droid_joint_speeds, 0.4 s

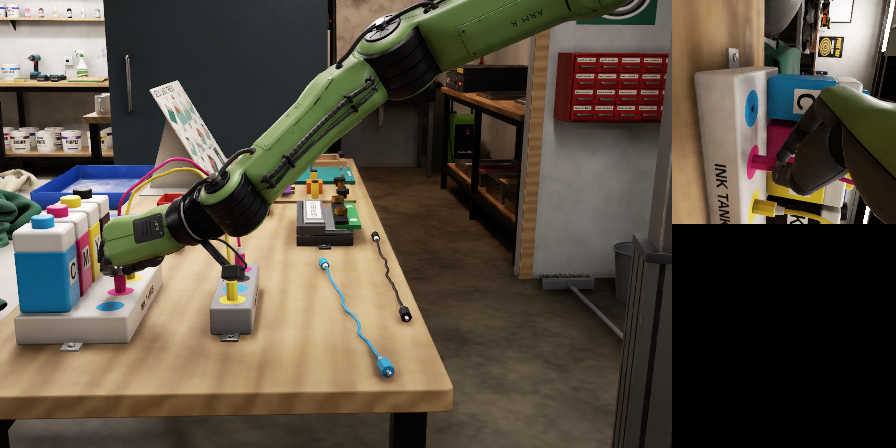R joints -33 66 51 -43 60, 101 -846 74, -60 -55 -58, 63 -77 9, 0, tips 13 39 124, 16 58 126, 6 44 69, -10 41 62. Torso joints 814. Base. Camera 1001 -352 388, -95 -20 -24, -21 98 1

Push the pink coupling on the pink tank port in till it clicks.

[-0.49, 0.31, 0.89, -0.79, 0.42, 0.82, 0.000, -0.025, 0.002, -0.002, 0.026, 0.003, 0.000, 0.000, 0.007, 0.000, -0.002, 0.005, 0.001, 0.000, 0.000, -0.003]
